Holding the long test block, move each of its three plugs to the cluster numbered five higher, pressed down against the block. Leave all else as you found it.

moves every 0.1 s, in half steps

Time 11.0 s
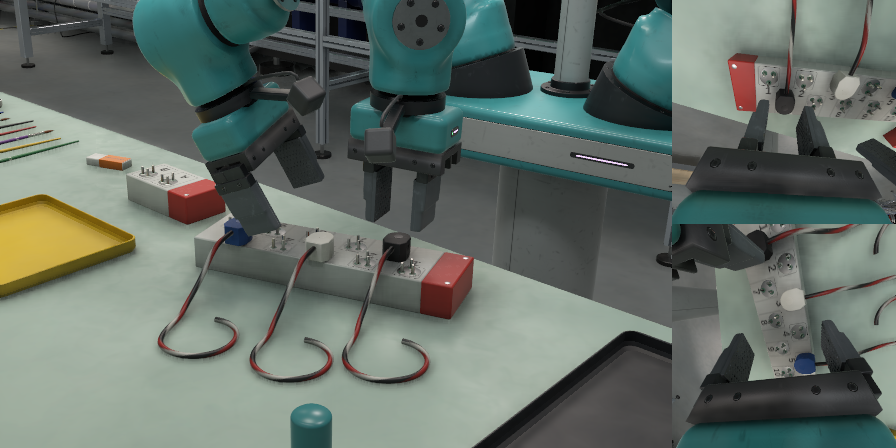C523 R489583460545589499455521413080 L517582453496600500413497548037

R501490494506526506460 L506494491501526512500
R506498494508530509461 L507496493500530514500
R509502492508534509500 L507498493500532514500
R507504493508534509500 L506498491500532514500
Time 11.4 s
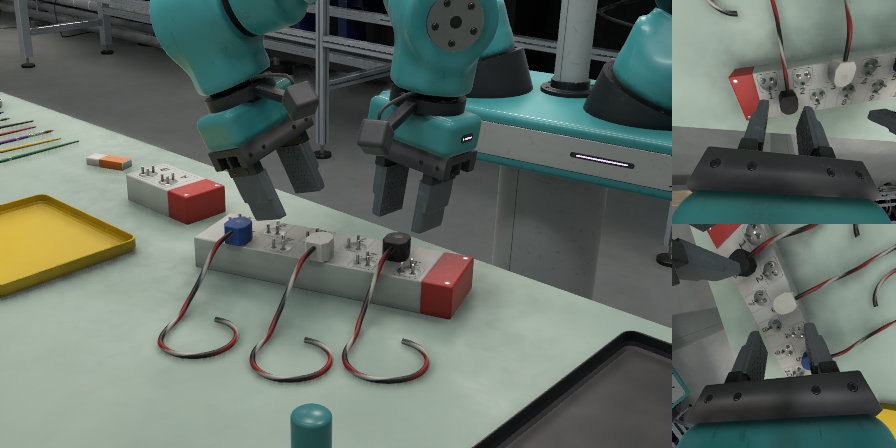C523 R490582459539592494435523428044 L518581451486599502427489567037

R508502494508534509500 L506496491500532514500
R508500494508534509500 L506496491500532514500
R506502494507534510500 L506496491500532514500
R508502494507532510500 L506498491500532514540
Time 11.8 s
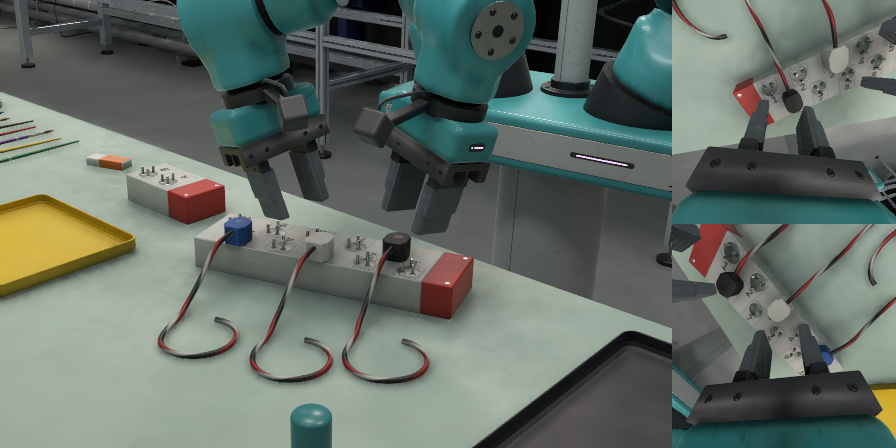C523 R491583457530595491417521449036 L520581449476597506447482583037

R508502494507532507500 L507496493500532514540
R507502496507534507500 L507496493500532514540
R507502496508534509500 L507496493500532514540
R508502494508534509500 L507496493500532514540
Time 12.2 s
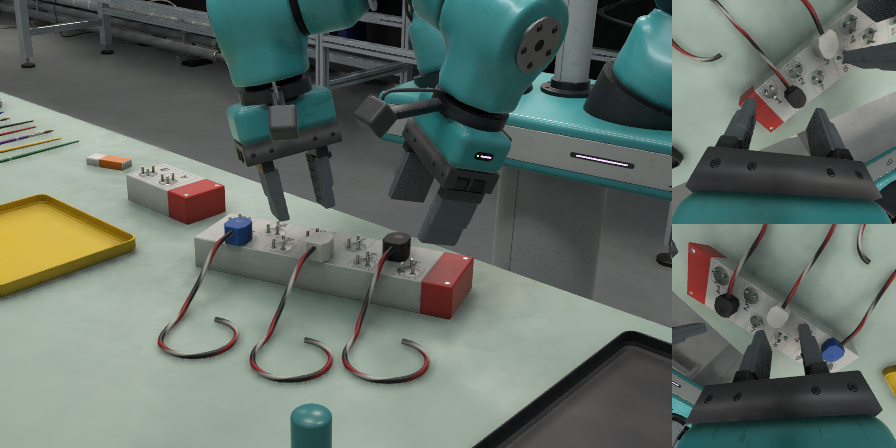C523 R493583456521597491405518473036 L521580448468594513471477593068

R508502494508534509500 L507496493500534514500
R506502494508532509500 L507496493500534514500
R507502496508532509500 L507498493500532514500
R507502496508534509500 L507498493500532514500
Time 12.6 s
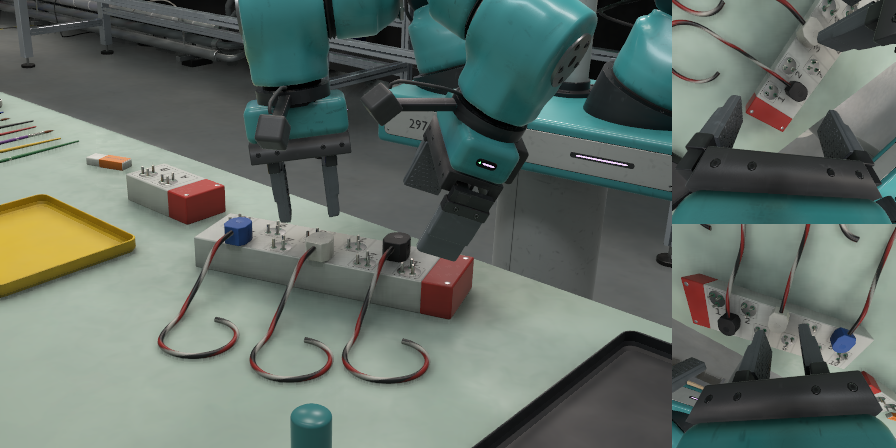C523 R495583455512599493401512499036 L523579446462590521498476597094

R508502494507534507500 L509496492500532514500
R507502496507534507500 L509496492500532514500
R507500496508532509500 L509496492500532514500
R508502497508530509500 L508498494502530513500
